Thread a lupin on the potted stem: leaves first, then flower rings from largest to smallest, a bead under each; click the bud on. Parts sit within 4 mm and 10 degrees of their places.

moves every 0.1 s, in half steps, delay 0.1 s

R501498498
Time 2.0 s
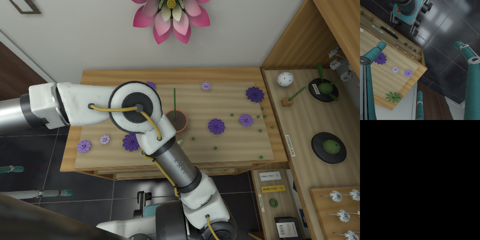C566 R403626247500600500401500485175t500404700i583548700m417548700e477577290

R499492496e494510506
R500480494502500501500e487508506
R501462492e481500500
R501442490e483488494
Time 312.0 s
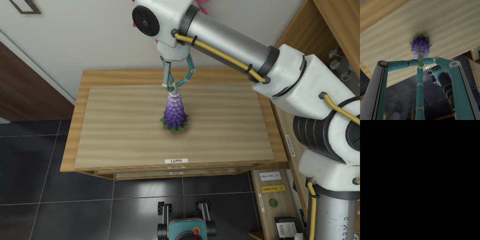C566 R497617334499600501558501418012t500490698i511506698m488507698e566564276

R497498497t500506499i490495498m508495498
R497490497t500505499i492496498m507496498
R497484497t500504499i493497498m505497499
Ri494497498
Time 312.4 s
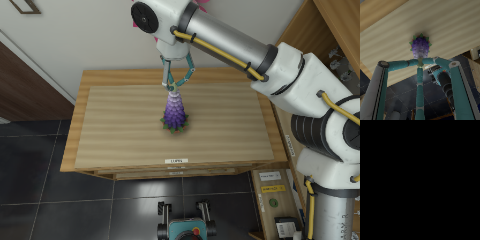C566 R497616334500600500558500418013t500489699i512506699m487507699e565564276

R497486495t500503499i495497498m504497498
Rt500502500m504498499
Rt500501500i495498499
Ri496499499m502500500
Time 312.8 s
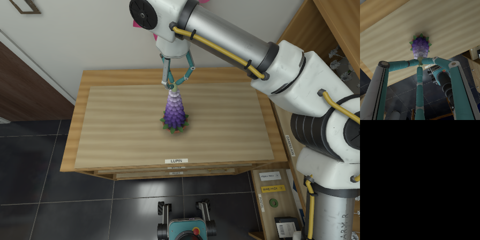C566 R497614334500600500558500419010t500490699i511505699m489506699e565563275

hold
R499490497i499500500m501500500
R499472497t500501500i500500499m500499500
R501456492t500499500i501500500m499500500e484484490
R504448480t500494500i504502500m496502500
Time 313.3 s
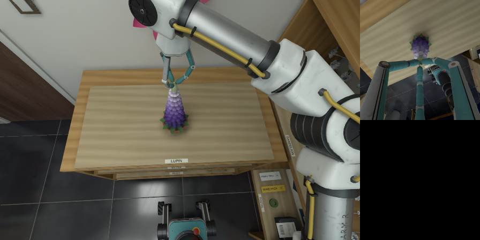C566 R497611334500600500558500418009t500491699i510505698m489506699e564562275

R516448459t500488501i509506501m491506501
R530454430t500484501i513508501m487508501
R544460405t500482501i515510501m485510501e586462470
R553466385t500482500i516510500m484510500e604462461
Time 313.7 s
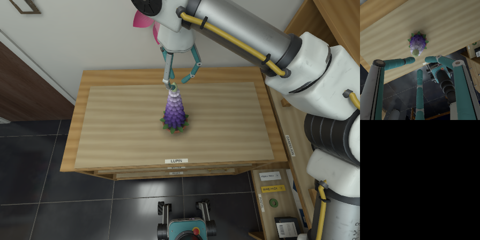C566 R501604326500600500558500419041t500473700i523513700m476514700e571556271

R555470379t500486500i512508500m487508500e603466457
R553478381m493504500e596474458
R545484397i503502500e580482463
R537488415t500499500e563488470
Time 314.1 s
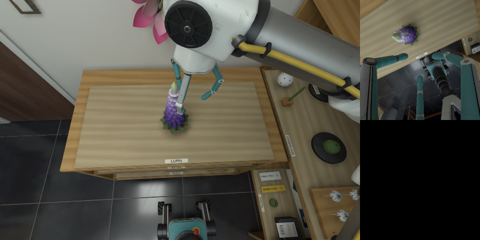C566 R510600307499600501558501419069t500459700i535521700m464521700e588551264

R524492441
hold
hold
R497498495
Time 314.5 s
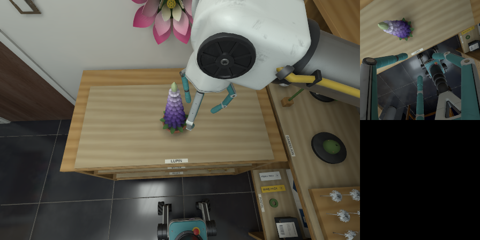C566 R513599300499600500558501419069t500459700i535521700m464521700e593550261

hold
hold
hold
hold
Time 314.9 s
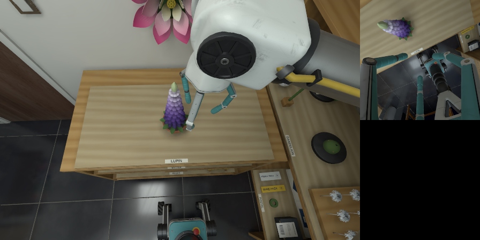C566 R513599300500600500558500419069t500459700i535521700m464521700e593550261

hold
hold
hold
hold
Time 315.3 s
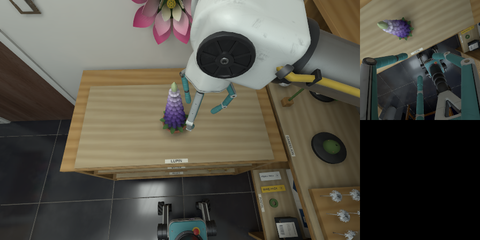C566 R513599300500600500558500419069t500459700i535521700m464521700e593550261

done
